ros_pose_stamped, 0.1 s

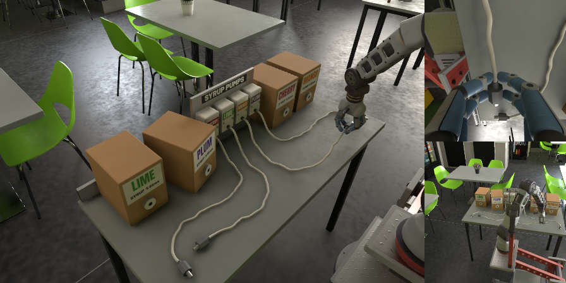R -43 -412 75, -17 0 -98, -1 -100 0, 5, tips 18 -10 147, 18 11 148, -18 19 146, -18 -19 146. Camera 1042 -80 836, -54 -55 -64, -71 71 -1
pose: {position: {x: -0.0427, y: -0.4118, z: 0.0755}, orientation: {x: 0.996, y: -0.006, z: -0.088, w: 0.002}}
gripper: {position: 0.0046}
thumb: {thumb_x: 0.0183, thumb_y: -0.0096, thumb_z: 0.1471}
index: {index_x: 0.0184, index_y: 0.0109, index_z: 0.1477}
middle: {middle_x: -0.0184, middle_y: 0.0190, middle_z: 0.1458}
ring: {ring_x: -0.0184, ring_y: -0.0191, ring_z: 0.1460}

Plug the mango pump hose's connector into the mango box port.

pose: {position: {x: -0.0529, y: -0.4207, z: 0.0929}, orientation: {x: 0.995, y: 0.052, z: -0.088, w: 0.007}}
gripper: {position: 0.0000}
thumb: {thumb_x: 0.0183, thumb_y: 0.0292, thumb_z: 0.1173}
index: {index_x: 0.0184, index_y: -0.0430, index_z: 0.0998}
middle: {middle_x: -0.0184, middle_y: -0.0319, middle_z: 0.1079}
ring: {ring_x: -0.0184, ring_y: 0.0317, ring_z: 0.1081}
